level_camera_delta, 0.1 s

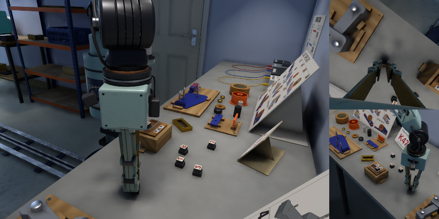R -64 356 389, 0 100 0, 1 0 100, 17. Camera 1217, 1 41 91, 100 -4 0

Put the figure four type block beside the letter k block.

R502474512500524501483
